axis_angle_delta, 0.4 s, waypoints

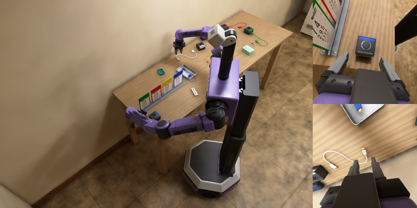R 410 -680 93, 7 -12 -99, 86 52 0, 38. L 520 51 64, -40 -48 -78, -77 64 0, 94. Base. Camera 150 1069 1523, 18 -61 -77, -98 -20 -7

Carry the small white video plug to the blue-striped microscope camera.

right position: 0.8 -1.1 -5.2; rotation: -0.05 -0.06 1.00 9.6
left position: 0.0 0.0 0.0; rotation: -0.59 0.80 -0.08 0.1; gripper: 9.4
